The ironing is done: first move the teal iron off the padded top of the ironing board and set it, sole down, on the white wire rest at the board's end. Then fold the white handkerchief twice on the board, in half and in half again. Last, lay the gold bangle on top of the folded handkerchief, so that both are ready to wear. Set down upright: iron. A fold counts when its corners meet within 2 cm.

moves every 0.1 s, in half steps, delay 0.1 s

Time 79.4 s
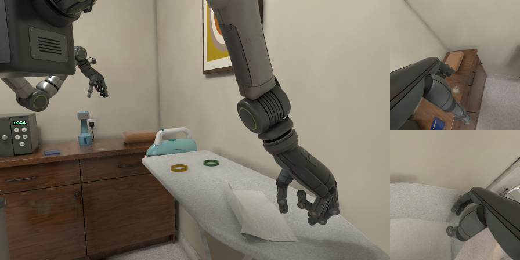C508 R552563381491596527593517468040t518527648i528584649m508584649r489548579l474546571e494438342 L358502625500600500464500407114t518513647i525376648m505376649r485375645l467377622e307505556

R439496623484476491500
R436504628484474491500
R433506631484474491500
R433506631484474491500
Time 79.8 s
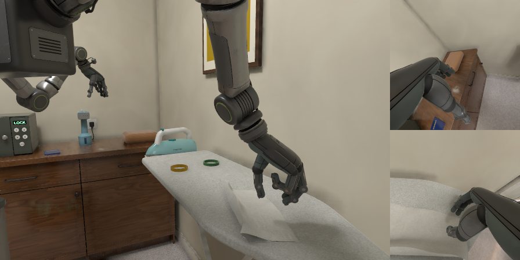C508 R543562400493598517597510479040t518527648i528584649m508584649r489548579l474546571e497440345 L358502626500600500464500407114t518513647i525376648m505376649r485375645l467377622e307505556

R432506633484474491500
R433506631484474491500
R436506624484476491500
R443506611486478493500
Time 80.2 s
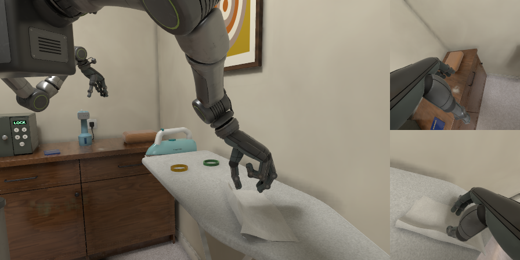C508 R533563422497600507600504493040t518527648i528584649m508584649r489548579l474546571e493462346 L358502626500600500464500407114t518513647i525376648m505376649r485375645l467377622e307505555

R454504587489484495500
R466502559493488495500
R480500532
hold
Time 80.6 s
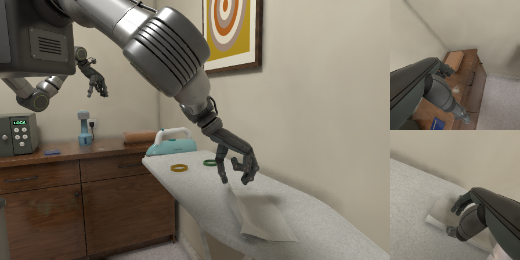C508 R526564435500600500600500502040t518527648i528584649m508584649r489548579l474546571e486485352 L358502626500600500464500407114t518513647i525376648m505376649r485375645l467377622e307505555

hold
hold
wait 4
R497496498
hold
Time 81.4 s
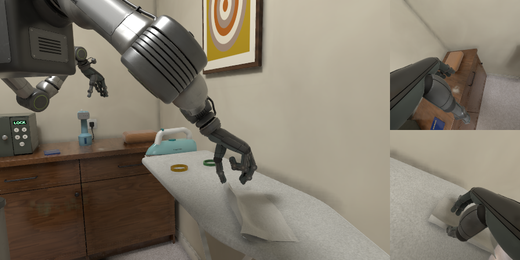C508 R526564436500600500600500503040t518527648i528584649m508584649r489548579l474546571e485487353 L358502626500600500464500407114t518513647i525376648m505376649r485375645l467377622e307505555

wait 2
R493512495
R491526492
R490540490
R490544490
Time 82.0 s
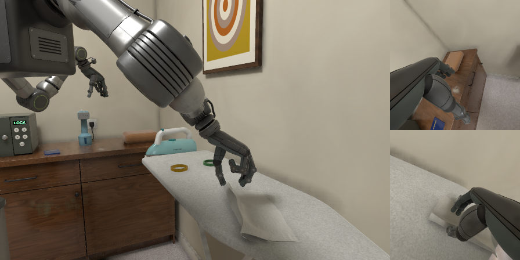C508 R525567436500600500600500503040t518527648i528584649m508584649r489548579l474546571e483489352 L358502626500600500464500407114t518513647i525376648m505376649r485375645l467377622e307505555

R492542494500500500500
R495536497
R497524498
hold
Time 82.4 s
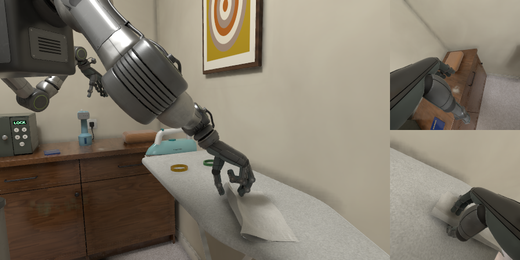C508 R524574435500600500600500503040t518527648i528584649m508584649r489548579l474546571e477496353 L358502626500600500464500407114t518513647i525376648m505376649r485375645l467377622e307505555

hold
hold
hold
Rt500504500i500498500m500496500
Rt500505500i500496500m500495500
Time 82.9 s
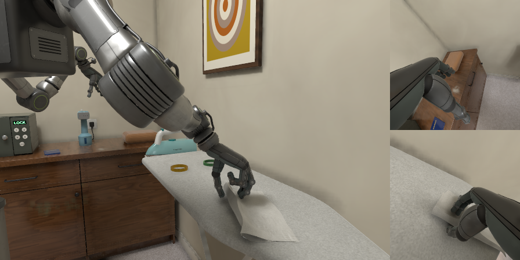C508 R524575435500600500600500503040t518527648i528584649m508584649r489548579l474546571e476497353 L358502626500600500464500407114t518513647i525376648m505376649r485375645l467377622e307505555

Rt500505500m500495500
Rt500504500i500496500m500495500
Rt500504500i500496500m500495500
Rt500504500i500496500m500495500
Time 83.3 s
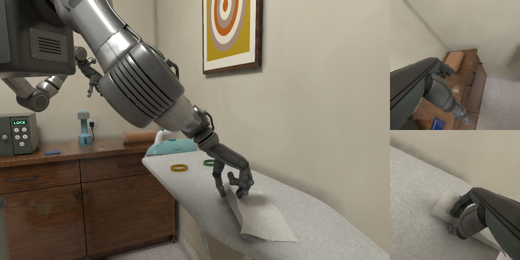C508 R524575435500600500600500503028t518533648i528579649m508578649r489548579l474546571e476497353 L358502626500600500464500407114t518513647i525376648m505376649r485375645l467377622e307505555

Rt500504500i500496500m500495500
Rt500504500i500496500m500495500
Rt500504500i500496500m500495500
Rt500504500i500496500m500494500
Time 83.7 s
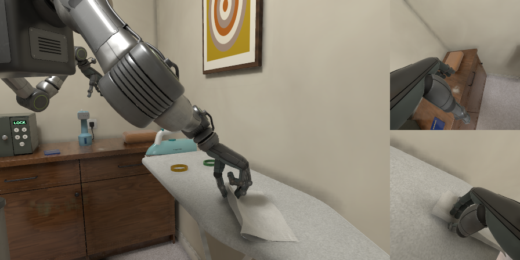C508 R524575435500600500600500503017t518538648i528574649m508571649r489548579l474546571e476497353 L358502626500600500464500407114t518513647i525376648m505376649r485375645l467377622e307505555

Rt500504500i500496500m500494500
Rt500504500i500496500m500494500
Rt499505500i500496500m500494500
Rt499505500i500496500m500494499
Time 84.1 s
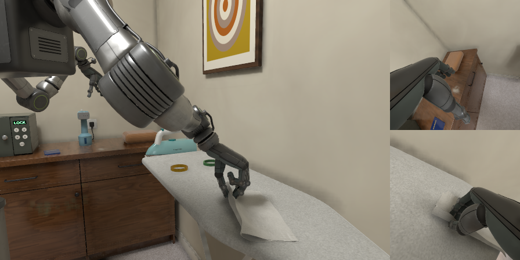C508 R524575435500600500600500503007t518542648i528569649m508564650r489548579l474546571e476497353 L358502626500600500464500407114t518513647i525376648m505376649r485375645l467377622e307505555

Rt500505500i500496500m500494499
Rt500505500i500495500m500495500
Rt500506499i500495500
Rt500503499i500494500
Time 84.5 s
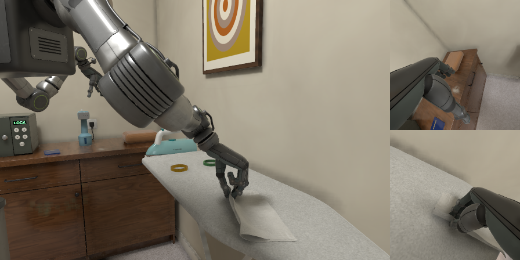C508 R524575435500600500600500503001t518544649i529565650m508561651r489548579l474546571e476497353 L358502626500600500464500407114t518513647i525376648m505376649r485375645l467377622e307505555

R496498499i500493499m499497498
Rt500506499m499496498
Rt501512497i499497498m499494497r500500499l501500499
Rt501517495i498496498m499492496r500500497l501501497
